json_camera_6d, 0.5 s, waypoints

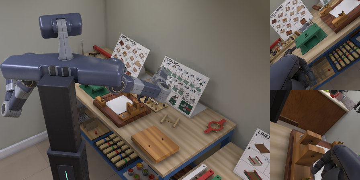R 51 76 1843, -12 86 49, -97 1 -26, 7, tips 15 31 125, 15 62 125, 6 43 75, -10 40 66, -22 39 60. L -644 -29 1804, -1 84 54, -79 33 -52, 9, tips 18 -30 107, 18 -64 108, 7 -44 74, -10 -40 66, -21 -39 60. Base. Camera 1172, 1 -84 -54
{"right": {"position": [0.051, 0.076, 1.843], "rotation": [0.232, 0.507, -0.830, -0.965, 0.014, -0.261], "gripper": 0.007, "thumb": [0.015, 0.031, 0.125], "index": [0.015, 0.062, 0.125], "middle": [0.006, 0.043, 0.075], "ring": [-0.010, 0.040, 0.066], "little": [-0.022, 0.039, 0.060]}, "left": {"position": [-0.644, -0.029, 1.804], "rotation": [0.616, 0.434, -0.657, -0.788, 0.326, -0.522], "gripper": 0.009, "thumb": [0.018, -0.030, 0.107], "index": [0.018, -0.064, 0.108], "middle": [0.007, -0.044, 0.074], "ring": [-0.010, -0.040, 0.066], "little": [-0.021, -0.039, 0.060]}, "base": [0.000, 0.000, 0.000]}

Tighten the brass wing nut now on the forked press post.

{"right": {"position": [0.050, 0.081, 1.847], "rotation": [0.367, 0.480, -0.797, -0.922, 0.072, -0.381], "gripper": 0.007, "thumb": [0.015, 0.031, 0.124], "index": [0.015, 0.063, 0.125], "middle": [0.006, 0.043, 0.074], "ring": [-0.010, 0.041, 0.066], "little": [-0.021, 0.040, 0.060]}, "left": {"position": [-0.644, -0.029, 1.803], "rotation": [0.616, 0.433, -0.658, -0.788, 0.326, -0.522], "gripper": 0.009, "thumb": [0.018, -0.030, 0.107], "index": [0.018, -0.064, 0.108], "middle": [0.007, -0.044, 0.074], "ring": [-0.010, -0.040, 0.066], "little": [-0.021, -0.039, 0.059]}, "base": [0.000, 0.000, 0.000]}
